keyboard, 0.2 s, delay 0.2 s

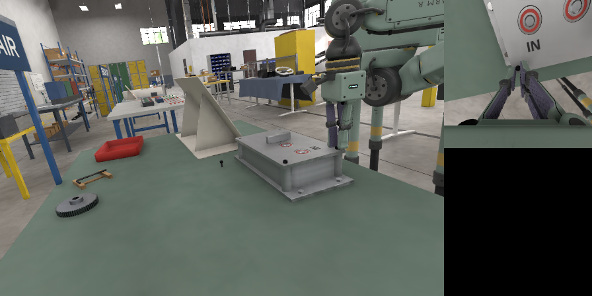R 245 185 531, 0 100 0, -7 0 100, 8. Base. Camera 1139, -4 30 95, 99 12 0

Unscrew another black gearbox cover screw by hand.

> a2 w1 q25 x8
